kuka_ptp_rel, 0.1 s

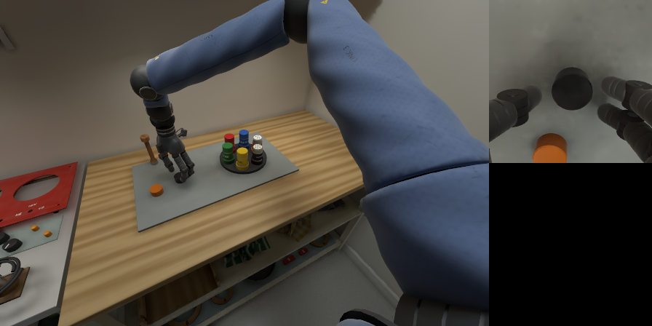R joints 114 11 -118 97 -65 21 -46, 761 56 916, 0 1 -100, -76 -65 0, 58, tips 0 -41 176, 15 40 178, -15 40 178. Torso joints 608. Base. Camera 138 -28 1434, 73 -23 -64, -30 -95 0

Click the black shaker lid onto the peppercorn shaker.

PTP_REL {A1 -0.39, A2 -0.07, A3 -0.11, A4 -0.05, A5 0.16, A6 -0.38, A7 0.03}
GRIP(38.3)
SET_thumb({thumb_x 0.0, thumb_y 4.8, thumb_z 0.1})
SET_index({index_x 0.0, index_y -4.5, index_z 0.1})
SET_middle({middle_x 0.0, middle_y -4.5, middle_z 0.1})
